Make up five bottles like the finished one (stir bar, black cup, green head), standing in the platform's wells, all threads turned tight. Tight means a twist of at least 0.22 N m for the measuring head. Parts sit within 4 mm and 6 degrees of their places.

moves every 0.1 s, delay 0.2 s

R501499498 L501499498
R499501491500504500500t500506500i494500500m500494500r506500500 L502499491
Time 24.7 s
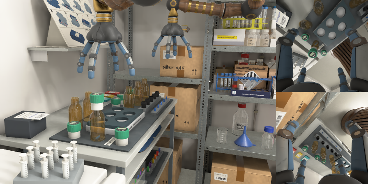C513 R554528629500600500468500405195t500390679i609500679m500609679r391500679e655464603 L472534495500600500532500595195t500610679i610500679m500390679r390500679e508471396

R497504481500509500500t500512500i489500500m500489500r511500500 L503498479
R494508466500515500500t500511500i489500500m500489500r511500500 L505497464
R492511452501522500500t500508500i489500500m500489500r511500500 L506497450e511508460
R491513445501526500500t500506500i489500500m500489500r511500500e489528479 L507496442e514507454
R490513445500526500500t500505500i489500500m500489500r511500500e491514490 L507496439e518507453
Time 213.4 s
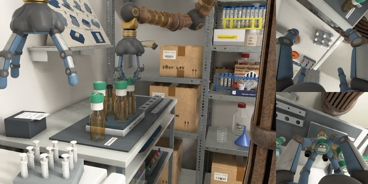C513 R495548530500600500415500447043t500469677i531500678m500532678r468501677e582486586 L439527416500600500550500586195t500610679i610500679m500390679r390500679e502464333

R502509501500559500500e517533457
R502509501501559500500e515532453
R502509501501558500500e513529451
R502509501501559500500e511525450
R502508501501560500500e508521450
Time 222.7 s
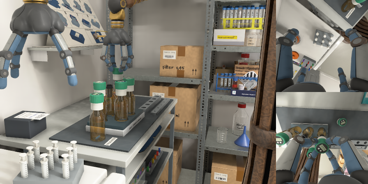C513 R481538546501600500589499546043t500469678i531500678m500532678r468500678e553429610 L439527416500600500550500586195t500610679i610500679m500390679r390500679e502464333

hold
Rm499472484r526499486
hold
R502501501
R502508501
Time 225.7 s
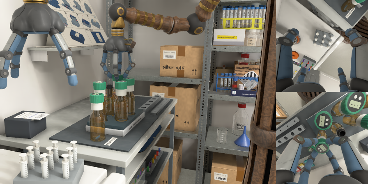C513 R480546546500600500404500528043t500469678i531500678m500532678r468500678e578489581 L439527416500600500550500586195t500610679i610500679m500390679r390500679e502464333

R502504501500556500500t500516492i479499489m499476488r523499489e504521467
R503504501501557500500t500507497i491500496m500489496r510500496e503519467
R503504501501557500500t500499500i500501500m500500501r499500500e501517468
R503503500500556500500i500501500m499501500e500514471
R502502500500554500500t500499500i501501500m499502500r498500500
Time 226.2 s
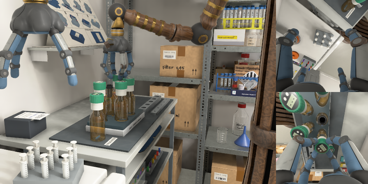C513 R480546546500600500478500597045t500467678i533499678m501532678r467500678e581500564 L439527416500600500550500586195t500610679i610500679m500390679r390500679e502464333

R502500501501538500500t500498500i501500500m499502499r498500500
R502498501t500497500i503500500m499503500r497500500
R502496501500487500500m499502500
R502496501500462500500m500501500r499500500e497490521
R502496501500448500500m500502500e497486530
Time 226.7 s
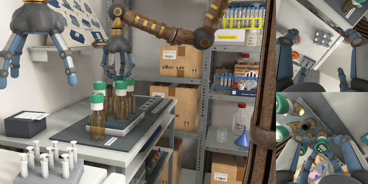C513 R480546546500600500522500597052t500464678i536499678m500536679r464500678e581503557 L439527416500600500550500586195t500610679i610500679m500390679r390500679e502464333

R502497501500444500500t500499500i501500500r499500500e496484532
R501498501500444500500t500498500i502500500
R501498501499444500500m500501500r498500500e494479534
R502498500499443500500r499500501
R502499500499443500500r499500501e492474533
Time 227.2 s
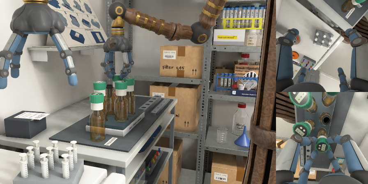C513 R481545546500600501428499569056t500462678i538499678m500538679r463500678e580494573 L439527416500600500550500586195t500610679i610500679m500390679r390500679e502464333

R501499500499444500500t500500501i500501501
R501499501500444500500
R501499500500444500500e488470529
R501498500499445500500
R501498501499446499500
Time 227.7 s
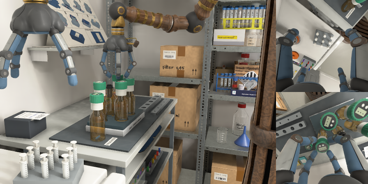C513 R481545546499600501405500469057t500462679i538500679m500538679r461500679e575480590 L439527416500600500550500586195t500610679i610500679m500390679r390500679e502464333

R502499501499446500500
R502499500499447500500e487470519
R502499500500448500500
R501499501500449500500
R501499500499449500500
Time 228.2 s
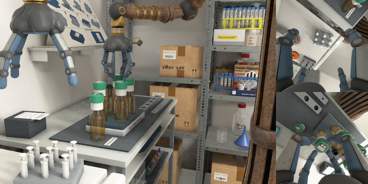C513 R481545546500600500468500405057t500462679i538500679m500538679r461500679e571467600 L439527416500600500550500586195t500610679i610500679m500390679r390500679e502464333

R501499501499449500500
R501500501500449500500e485472509
R502500500500448500500
R502500500500449500500
R501501501499451500500
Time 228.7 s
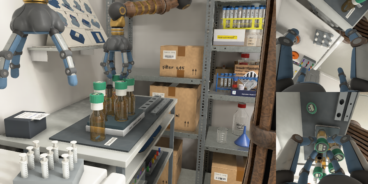C513 R481545546500600500568500427057t500462679i538500679m500538679r461500679e562449607 L439527416500600500550500586195t500610679i610500679m500390679r390500679e502464333

R501500501499459500500t500506500i494500500m500495500r506500500
R502500501500472500500t500512500i488500500m500489500r511500500
R502501500500485501500t500512500i487500500m500489500r512500500
R502503500500494501500t500503498i495500498m500496498r505500498
Rt500510493i485499491m501486492r515500491
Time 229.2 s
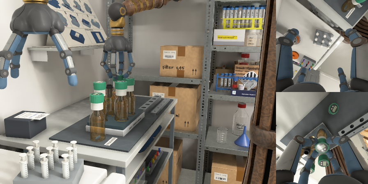C513 R480546546500600500599500483045t500468681i532501681m500533680r467500680e558442608 L439527416500600500550500586195t500610679i610500679m500390679r390500679e502464333

R502504501t500517489i475499485m501476486r525500485
Rt500520489i473499484m501474485r528500484
Rm500475487r527500486
Rt500518491i474500486
R503502500500512500500e500504498
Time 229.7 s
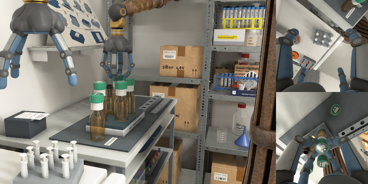C513 R480546546500600500599500485043t500469678i531500678m500532677r468500678e558442608 L439527416500600500550500586195t500610679i610500679m500390679r390500679e502464333

R503503501500533500500
R502504501500547500500
R502504500499552500500
R502504500500552500500e511526492
R502504501500552500500e509525491
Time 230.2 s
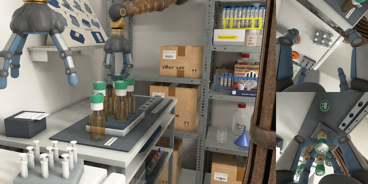C513 R480546546500600500573500432043t500469678i531500678m500532677r468500678e562450606 L439527416500600500550500586195t500610679i610500679m500390679r390500679e502464333

R502504500500552500500
R502503500500553499500
R502503501500554499500
R502504501500554500500
R502504501500554500500e512529482
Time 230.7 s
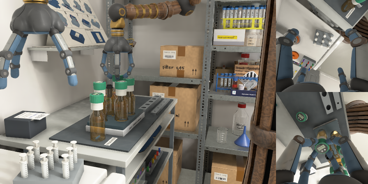C513 R480547546500600500484500401043t500469678i531500678m500532677r468500678e569464601 L439527416500600500550500586195t500610679i610500679m500390679r390500679e502464333

R502504501500555500500e511528481
R502504501501556500500
R502504501501556500500
R502504501500557500500
R502504501500557500500e509528471
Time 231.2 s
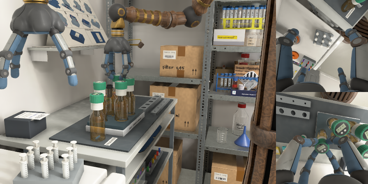C513 R480547546500600500408500462043t500469678i531500678m500532677r468500678e575480590 L439527416500600500550500586195t500610679i610500679m500390679r390500679e502464333

R502504501500557500500e507526471
R502504501501557500500e506525468
R503504501501558500500e505525466
R503504501500559500500t500515493i479499490m500480491r522500490e504523465
R503504501500559500500t500506498i492500497m500492497r509500497e503520466
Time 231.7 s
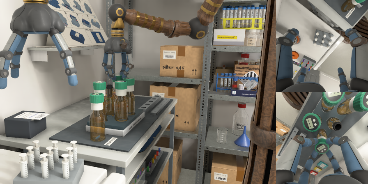C513 R480547546500600500421500562043t500469678i531500678m500532677r468500678e580494574 L439527416500600500550500586195t500610679i610500679m500390679r390500679e502464333

R503504500501558500500t500499500i500501500m500501500r499500500e501516467
R503503501501557500500t500499500i501500500e500514469
R503502501500556500500t500498500i501500500m499501500r498500500
R503500501500540500500t500498500i501500500m499502500r498500500
R503498500501517500500t500497500i502501500m499503500r497500500
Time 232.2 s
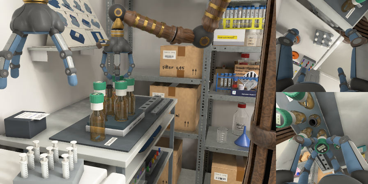C513 R480547546500600499516501599048t500466679i534500679m501534678r466501678e581503557 L439527416500600500550500586195t500610679i610500679m500390679r390500679e502464333

R502496501501488500500t500498499i502501499e497495510
R502496500500462500500m500501500e496490522
R502497502500449500500m500499500e496487528
R502498501500446500500
R502498501500446500500e495482531
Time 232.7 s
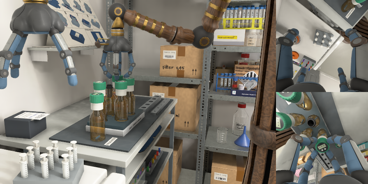C513 R481546546500600500483500599053t500464678i536501678m500536678r463501678e581501562 L439527416500600500550500586195t500610679i610500679m500390679r390500679e502464333

R501498500500446500500
R502499501499446500500e493478533
R502499500499446499500
R501499501499446500500
R501499500499446500500e490473530
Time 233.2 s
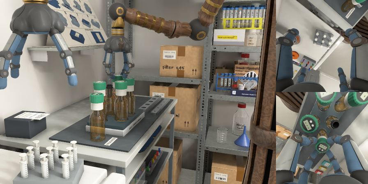C513 R481546546500600501407500536052t500463678i536501678m500536678r463501678e579490579 L439527416500600500550500586195t500610679i610500679m500390679r390500679e502464333

R502499500500446500500
R502499501500446500500
R501499500499446500500
R501499500499446499500e486469522
R502499500500447499500
